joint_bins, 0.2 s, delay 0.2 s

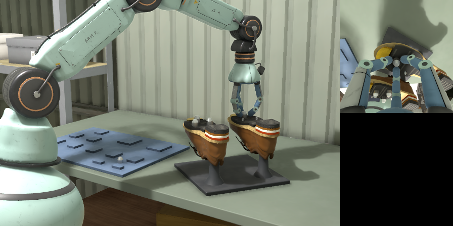R joints 27 38 67 4 67 98, 535 -270 953, 0 0 -100, -58 -81 0, 23, tips 0 -19 146, 17 10 147, -17 9 147. Torso joints 232. Base. Camera -780 -982 1295, 78 59 -23, 60 -80 -1

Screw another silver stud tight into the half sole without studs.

128 128 129 128 127 47 43 128 128 128 128 128 128 128 128 128 128 128 128 128
